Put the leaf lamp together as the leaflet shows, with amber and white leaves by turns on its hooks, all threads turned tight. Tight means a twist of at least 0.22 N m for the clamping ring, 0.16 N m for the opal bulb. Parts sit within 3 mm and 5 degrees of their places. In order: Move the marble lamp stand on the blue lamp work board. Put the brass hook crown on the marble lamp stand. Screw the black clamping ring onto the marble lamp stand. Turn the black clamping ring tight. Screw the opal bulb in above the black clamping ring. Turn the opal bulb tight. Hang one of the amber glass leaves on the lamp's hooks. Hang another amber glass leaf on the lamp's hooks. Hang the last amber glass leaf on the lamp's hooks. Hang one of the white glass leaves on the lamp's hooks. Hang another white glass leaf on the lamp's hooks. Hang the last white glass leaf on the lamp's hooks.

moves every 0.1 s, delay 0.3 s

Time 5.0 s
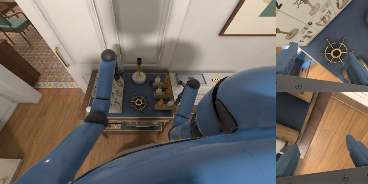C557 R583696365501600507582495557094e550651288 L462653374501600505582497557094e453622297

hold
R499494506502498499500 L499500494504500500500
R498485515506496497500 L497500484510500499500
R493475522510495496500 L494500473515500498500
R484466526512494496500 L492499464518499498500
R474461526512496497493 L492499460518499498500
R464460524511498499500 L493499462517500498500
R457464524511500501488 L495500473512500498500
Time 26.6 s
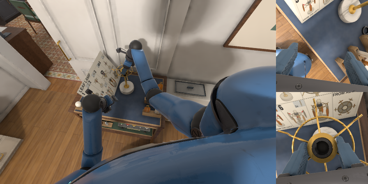C557 R471657406460592506517501599057e522627332 L456652333505591542581472552094e447650247

hold
hold
R500499500
hold
R500500500500500500516
hold
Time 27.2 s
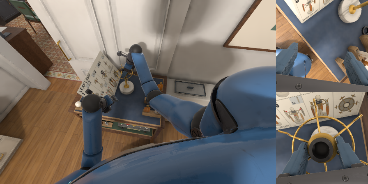C557 R471662406460591506517500599057e522629330 L456652333505591542581472552094e447650247

hold
hold
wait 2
R500499499
hold
hold
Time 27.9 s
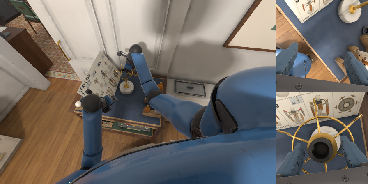C557 R471662406460591506517500599073e522629330 L456652333505591542581472552094e447650247

hold
R504490499
R510479498500499500500
R520474496504495497500
R529477493508490494497
R539493493513481489500
R544511496517473484500
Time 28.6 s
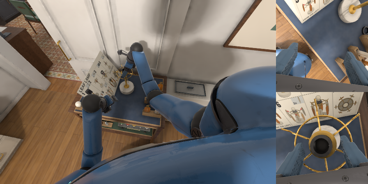C557 R474658406460592506516500599073e523629331 L456652333505591542581472552094e447650247

R544524502517468482500
R541530510514466482497
R536536516511464482500
R531540519508463483500
R527544518504463484500
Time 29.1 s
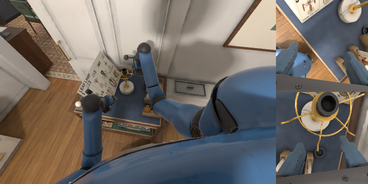C557 R494657405476595518475476594070e528635325 L456652333505591542581472552094e447650248

R524546515499463485500
R520547505494464487500
R518547497490467490500
R514542492489475493500
R509533492491484496500
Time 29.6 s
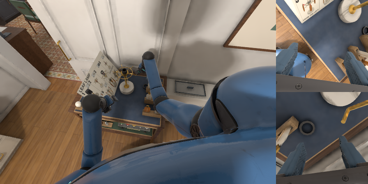C557 R510680413492598517415484550067e532635326 L456652333505591542581472552094e447650247

R503519495495493498500
R501506498499498499500
hold
hold
R499511499500500500500
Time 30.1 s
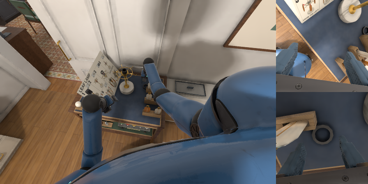C557 R517700411500600499401500514067e532628333 L456652333505591542581472552094e447650247

R499524500500499500500
R499527501500498500500
R499523502
R499519500500499500500
R499515499
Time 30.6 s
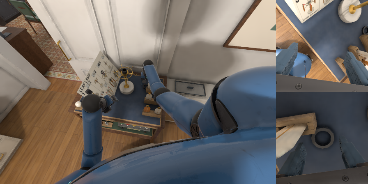C557 R517705411501600500401501513067e531627335 L456652333505591542581472552094e447650248

R500508499
hold
hold
hold
R500499500500500500474
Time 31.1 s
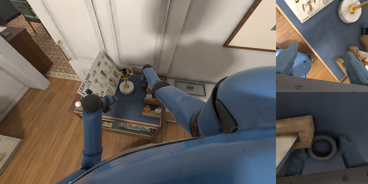C557 R516715410501600499401501511067e530622340 L456652333505591542581472552094e447650247

hold
hold
R500500500
hold
hold
hold
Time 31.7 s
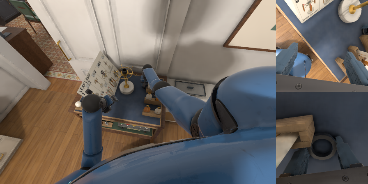C557 R516715411501600500401501511054e530622340 L456652333505591542581472552094e447650247

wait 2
R500489500
R500477502501498501500
R498466506505489501500
R495458511510479502500
R492455514513470501500
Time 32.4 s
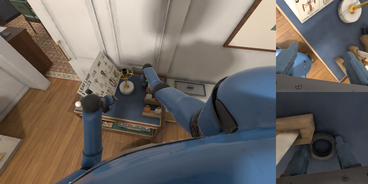C557 R516711411500600500401500511053e531623338 L456652333505591542581472552094e447650247

R491454515514464499500
R490452513513461496500
R488451509511461494500
R485450506509460492500
R481450505508460491500
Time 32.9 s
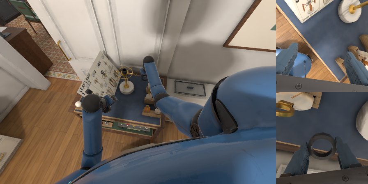C557 R513688418494598519408502462053e532633329 L456652333505591542581472552094e447650248

R475454506506460490500
R470459507504460489500
R464465508503460489500
R460471506501461489500
R459477499498461489500
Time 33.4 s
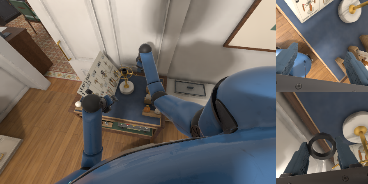C557 R502662421491595529461523411053e528631330 L456652333505591542581472552094e447650248

R461481490495461489500
R465487477491462490500
R470493467488465490500
R478502466488472492500
R486509472490480495500
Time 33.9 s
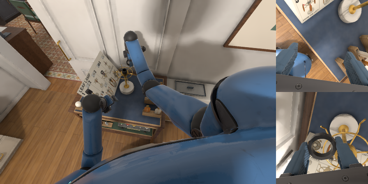C557 R481649420493598519537520409053e517618339 L456652333505591542581472552094e447650247

R493508483494489498500
hold
hold
R501499500500500500500
hold
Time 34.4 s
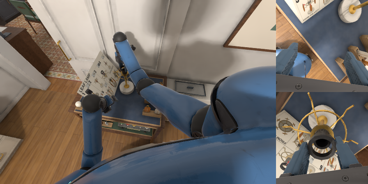C557 R472650406500600501571501429053e509615338 L456652333505591542581472552094e447650248

R500500500
R500505500
R501509501
R501510501
R501507500
hold
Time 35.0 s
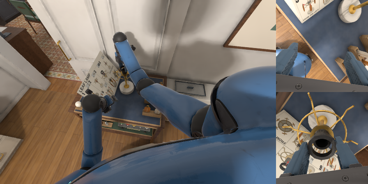C557 R472651406500600500571501429053e509615338 L456652333505591542581472552094e447650248

R500500500
hold
hold
R500506499
R500511499
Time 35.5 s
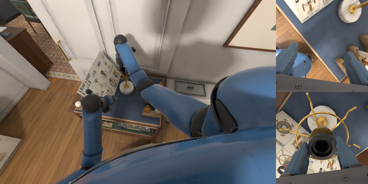C557 R473654406500600500571501429053e509616338 L456652333505591542581472552094e447650247

R500508500
R500502500
hold
hold
R500500499500523501500
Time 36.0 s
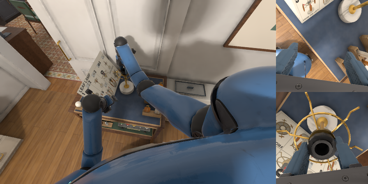C557 R473658406500600501571501429053e510616337 L456652333505591542581472552094e447650247

R500500499499545501500
R500500500499552501500
R500500500499553501500
R500500500499553501500
R500500500499553501500
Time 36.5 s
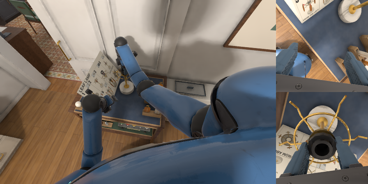C557 R473658406500600501534501406053e510616337 L456652333505591542581472552094e447650247

R500500500499553501500
R500500500499553501500
R500500500499554501500
R500500501499554502500
R500500501499553502500
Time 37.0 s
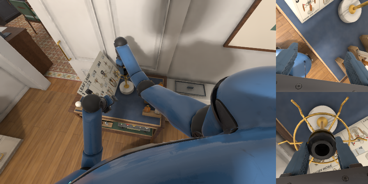C557 R473658406500600501439500421053e510617337 L456652333505591542581472552094e447650248

R500500501500553502500
R500500501500553502500
R500500501500553502500
R501500501500554502500
R501500501500553502500
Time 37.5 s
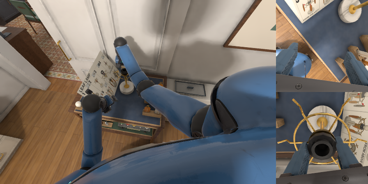C557 R473658406500600500400500510053e510616337 L456652333505591542581472552094e447650248

R501500501500553501500
R501500501500554501500
R501500501500553501500
R501500501500553501500
R502500500500554501500
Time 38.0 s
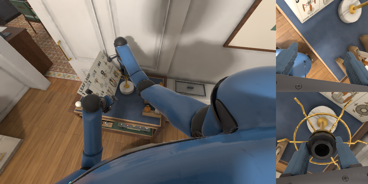C557 R472658406500600500455500589053e510616337 L456652333505591542581472552094e447650248

R502500500500554500500
R502500500500553500500
R501500500500549500512
R501500500500531500500
R501500499500511500500
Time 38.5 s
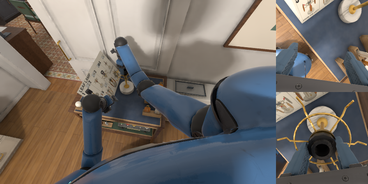C557 R472658406499600500552500585053e510616337 L456652333505591542581472552094e447650247

hold
hold
hold
R500499500500496500500
R500499500500477500500
R500500500500457500500
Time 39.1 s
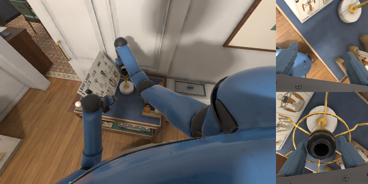C557 R472658406499600500580500560065e510617337 L456652333505591542581472552094e447650247

R500500500501448500500
R500500500501446500500
R500500499500445500500
R500499499500446500500
R500499500501446500500
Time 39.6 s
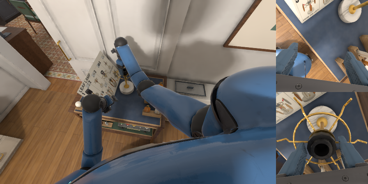C557 R472658406499600501538500593065e510617337 L456652333505591542581472552094e447650247

R500500500501446500500
R500500500500446500500
R501499500500446499500
R501499500501446499500
R500500499500446500500
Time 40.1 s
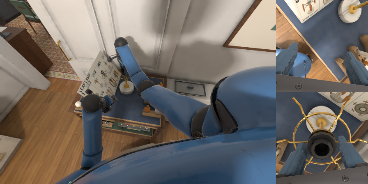C557 R472658406499600501440499580065e510617337 L456652333505591542581472552094e447650247

R500500499500446500500
R500499500501445500500
R500500500501445500500
R500500500500446500500
R500500500500446499500
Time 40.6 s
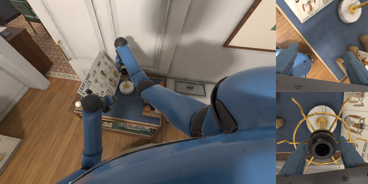C557 R473658406499600500401499490065e510617337 L456652333505591542581472552094e447650247

R500499500501446499500
R500499499501446500500
R500500499500446500500
R500500500500446500500
R500499500501446500500
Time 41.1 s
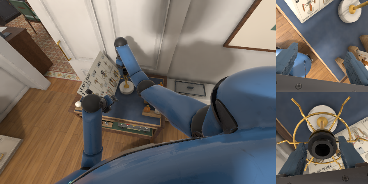C557 R472658406499600501458500409065e510616337 L456652333505591542581472552094e447650247

R501500500501446500500
R500500500500446499500
R500499500500446499500
R500499499501446500500
R500500499501446500500
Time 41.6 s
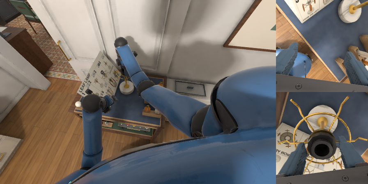C557 R473658406499600500556501417065e510617337 L456652333505591542581472552094e447650247

R500500500500450500500
R500500500500469500500
R500500500500489500500
hold
R500499500
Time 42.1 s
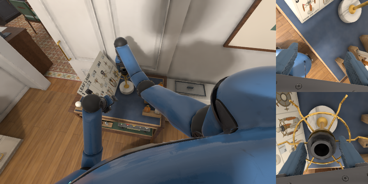C557 R472658406500600500600500503065e510616337 L456652333505591542581472552094e447650247

hold
hold
R500498499500500500476
hold
hold
hold
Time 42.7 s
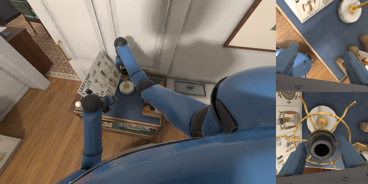C557 R473658406500600500599500512065e510616337 L456652333505591542581472552094e447650247

hold
hold
R500500500500504500500
R500500500500523500500
R500500500500543500500
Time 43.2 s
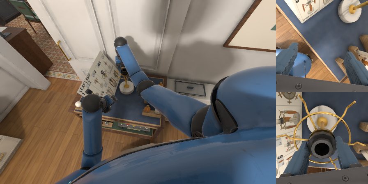C557 R472658406500600500599500513053e510616337 L456652333505591542581472552094e447650247

R500500500500552500500
R500500500500554501500
R500500500500554501500
R500500500499554501500
R500500500499554501500
